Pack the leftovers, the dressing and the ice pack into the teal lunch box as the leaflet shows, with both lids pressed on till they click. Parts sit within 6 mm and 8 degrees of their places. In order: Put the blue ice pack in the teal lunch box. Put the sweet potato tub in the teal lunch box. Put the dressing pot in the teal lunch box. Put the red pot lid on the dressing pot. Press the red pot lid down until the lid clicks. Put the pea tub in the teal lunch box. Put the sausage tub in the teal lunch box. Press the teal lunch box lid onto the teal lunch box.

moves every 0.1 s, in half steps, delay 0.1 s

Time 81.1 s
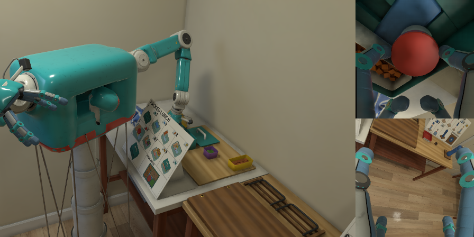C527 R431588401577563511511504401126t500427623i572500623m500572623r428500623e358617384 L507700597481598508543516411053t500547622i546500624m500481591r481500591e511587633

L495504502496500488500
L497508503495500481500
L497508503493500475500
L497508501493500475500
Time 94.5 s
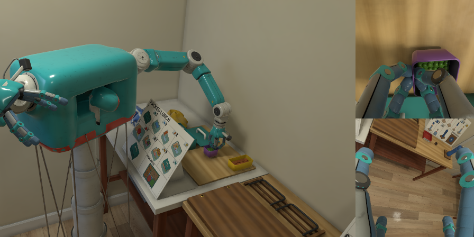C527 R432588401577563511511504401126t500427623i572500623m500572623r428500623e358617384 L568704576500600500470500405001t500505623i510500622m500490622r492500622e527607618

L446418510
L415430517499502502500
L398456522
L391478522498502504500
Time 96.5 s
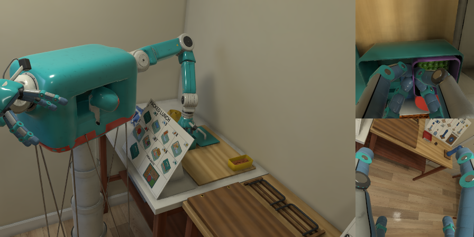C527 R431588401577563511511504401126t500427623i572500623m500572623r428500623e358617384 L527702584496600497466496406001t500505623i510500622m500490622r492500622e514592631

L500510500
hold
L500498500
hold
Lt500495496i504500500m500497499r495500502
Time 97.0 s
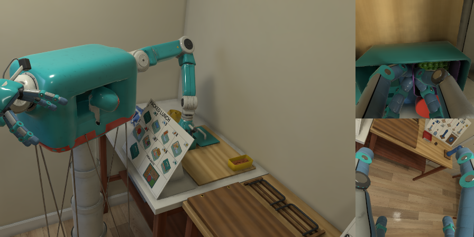C527 R431588401577563511511504401126t500427623i572500623m500572623r428500623e358617384 L527704585497600497466496406001t500505623i510500622m500490622r492500622e515595631

Lt500509499i507500500m500493500
hold
Lt500509499i507500499m500493499
Lt500505500i507500501m500498500
Lt500500501i506500502m500501500r499500500
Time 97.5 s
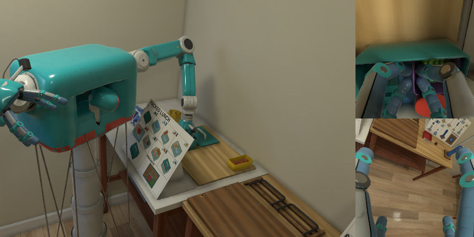C527 R431588401577563511511504401126t500427623i572500623m500572623r428500623e358617384 L526704585497600497466496406016t500513621i514500621m500484621r488500623e515595631

Lt500497501i502500503
Li497500501
Li493500500
Lt500499500i493500500m500501500
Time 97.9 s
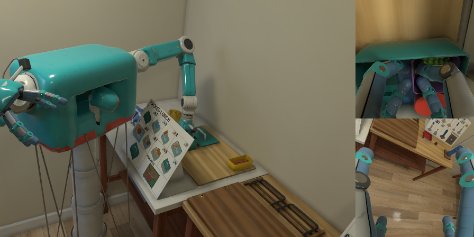C527 R431588401577563511511504401126t500427623i572500623m500572623r428500623e358617384 L527704585497600497466496406015t500513622i517500623m500485621r487500623e515595631

Lt500500501i497500500m500501501
Li501500500
Li503500499
L498496499
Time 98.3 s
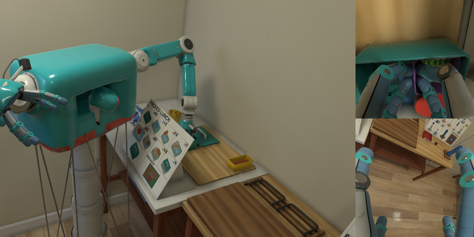C527 R431588401577563511511504401126t500427623i572500623m500572623r428500623e358617384 L527704585497600497466496406014t500512623i512500623m500485622r487500623e515595631

L498480499i501500500
L500460500i500500501m500501501
L503442499501502498500t500501500
L508436497500508500500
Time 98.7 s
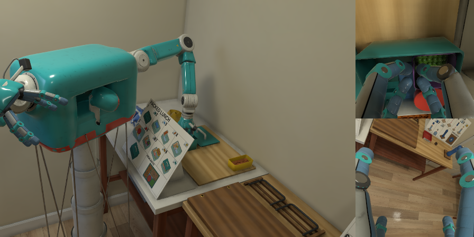C527 R431588401577563511511504401126t500427623i572500623m500572623r428500623e358617384 L527700584497600497466496406013t500512623i514500622m500486622r487500623e514591631

L534454486500524500500
L561480473500542500500
L579496466498554499500
L589500463498562499500e538538472
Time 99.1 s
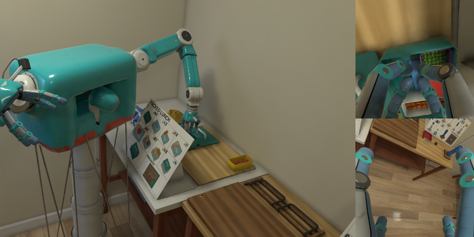C527 R431588401577563511511504401126t500427623i572500623m500572623r428500623e358617384 L534691581497600498450497413014t500513623i513500623m500487623r487500623e514587631

L590502462499564497500e543536464
L590504462499564497500
L589508463499564497500
L590508462499564497500
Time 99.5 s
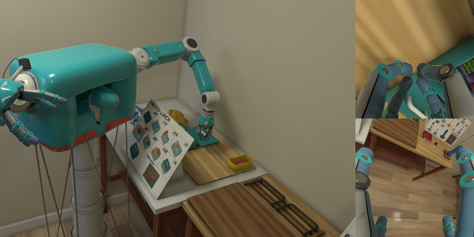C527 R431588401577563511511504401126t500427623i572500623m500572623r428500623e358617384 L556692572498600499414498450013t500513623i513500623m500487623r487500623e524598621

L590506462499564497500
L590506460500564500500
L592504460501564498500
L587502463499562497500
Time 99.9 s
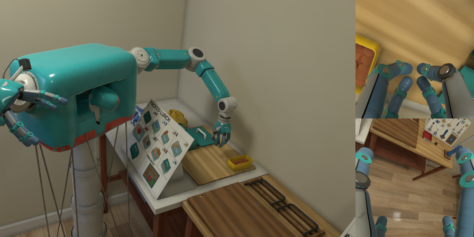C527 R431588401577563511511504401126t500427623i572500623m500572623r428500623e358617384 L573694565499600499401499489013t500513623i513500623m500487623r487500623e531605612

L571502471499552497500
L550500480501536498500
L524498490501520498500
L507496499
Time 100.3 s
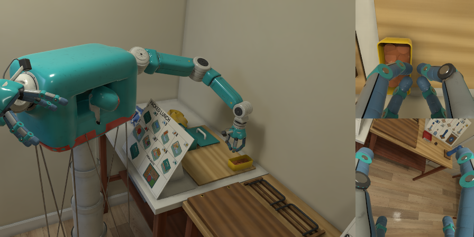C527 R432588401577563511511504401126t500427623i572500623m500572623r428500623e358617384 L588695558500600500403500526013t500513623i513500623m500487623r487500623e536612599

hold
hold
L521520511
L541540521
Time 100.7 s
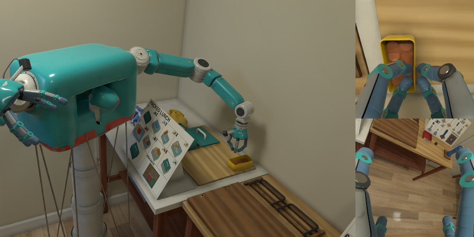C527 R431588401577563511511504401126t500427623i572500623m500572623r428500623e358617384 L589694558500600500404500529013t500513623i513500623m500487623r487500623e536612599

L534550518
L518548510
L505534504
L499518502
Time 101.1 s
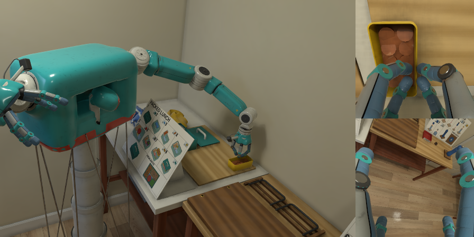C527 R432588401577563511511504401126t500427623i572500623m500572623r428500623e358617384 L596705561500600500404500529013t500513623i513500623m500487623r487500623e537620591

L499508502
hold
hold
L498496499
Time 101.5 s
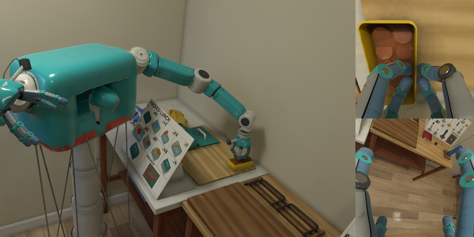C527 R432588401577563511511504401126t500427623i572500623m500572623r428500623e358617384 L596708561500600500404500529013t500513623i513500623m500487623r487500623e537622589

Lt500490498i492500499m500508499r508500499
Lt500485494i488500495m500512495r512500494
Lt500484493i488500494m500512494r513500493
Lt500481489i486500492m500514492r514500492
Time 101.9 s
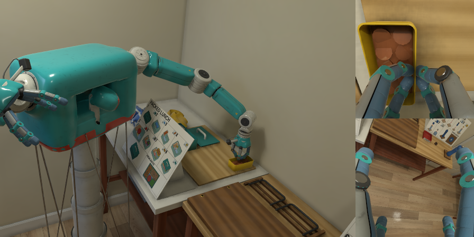C527 R431588401577563511511504401126t500427623i572500623m500572623r428500623e358617384 L596708561500600500404500529005t500508623i510500623m500490623r491500623e537622589

Lt500481489r513500492
Li486500492m500514492
hold
hold
Lr513500492
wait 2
L495478502500496500500
L486456507500490500500
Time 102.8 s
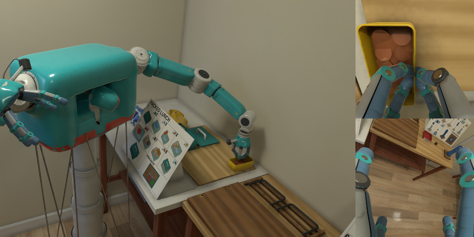C527 R431588401577563511511504401126t500427623i572500623m500572623r428500623e358617384 L596708561500600500404500529002t500506623i509500622m500490622r493500622e537622589

L464434518500476500500
L438420528500458500500
L420420536500444500500
L410432538500438500500
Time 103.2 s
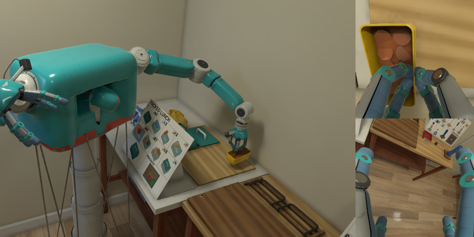C527 R432588401577563511511504401126t500427623i572500623m500572623r428500623e358617384 L589695564500600500401500511002t500506623i509500622m500491622r493500622e535611603

L405456541500436500500
L405480541500434500500
L405496541502432501500
L407498541502434501500
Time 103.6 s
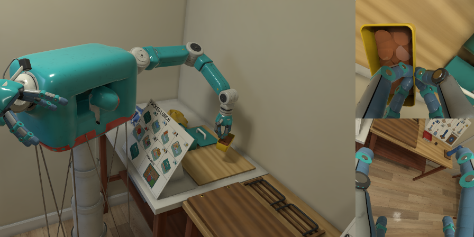C527 R431588401577563511511504401126t500427623i572500623m500572623r428500623e358617384 L570686573501600500406501465002t500506623i509500622m500491622r493500622e526597620

L407496541500434500500
L408496540500434500500
L408498540500434500500
L410498540501434498500
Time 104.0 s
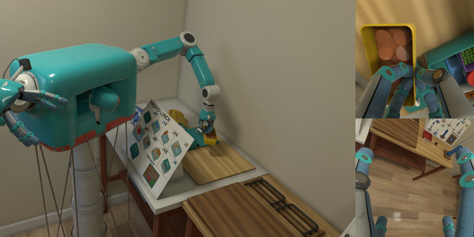C527 R431588401577563511511504401126t500427623i572500623m500572623r428500623e358617384 L550686581500600500434500425002t500506623i509500623m500491622r493500622e517588629

L423506533501444498500
L442516524500458500500
L469514513499476502500
L490504504
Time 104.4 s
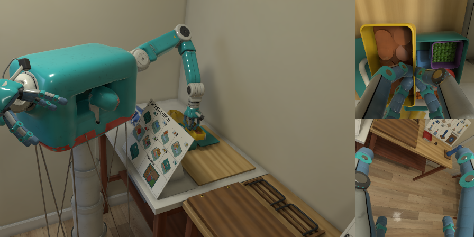C527 R431588401577563511511504401126t500427623i572500623m500572623r428500623e358617384 L532688589500600500471500404002t500506623i509500623m500491622r493500622e510581632

hold
hold
L486500507506502492500
L470504514507504483500
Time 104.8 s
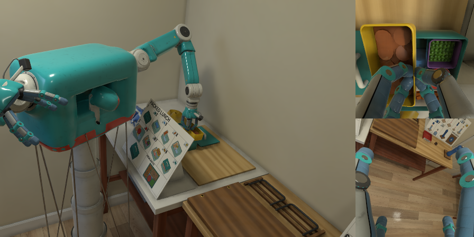C527 R431588401577563511511504401126t500427623i572500623m500572623r428500623e358617384 L532689589499600500473500404002t500506623i509500623m500491622r493500622e510581632

L465504516508504482500
L466502514507504483500
L476504510505502489500
L487508505
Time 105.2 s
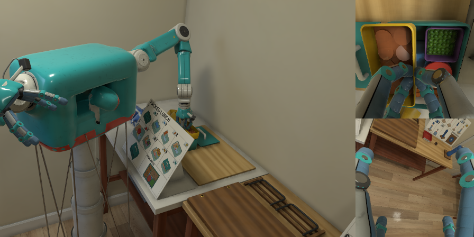C527 R431588401577563511511504401126t500427623i572500623m500572623r428500623e358617384 L525690592511599505471508405002t500506623i509500623m500491622r493500622e508580633

L495520502
L499532502
L499538502
L501536503499500502500
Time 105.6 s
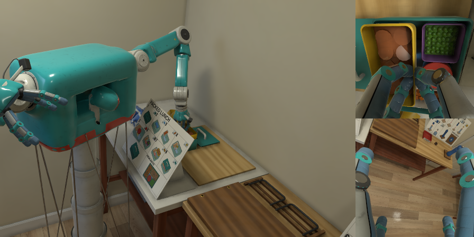C527 R431588401577563511511504401126t500427623i572500623m500572623r428500623e358617384 L524695593513599506471509405002t500506623i509500623m500490623r493500622e510584633

L501528503493500512500
L504518502487500521500
L504506500489500515500
hold
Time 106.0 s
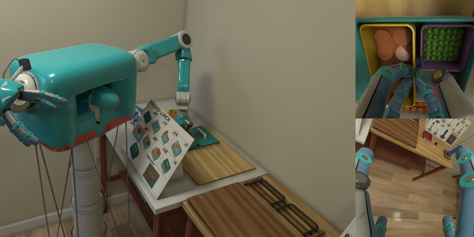C527 R431588401577563511511504401126t500427623i572500623m500572623r428500623e358617384 L524701593505600501470503405001t500505622i509500623m500490623r493500622e511588633

hold
hold
Lt500498498i502500499m500498499r499500502
Lt500507501i507500500m500493500
Lt500509502
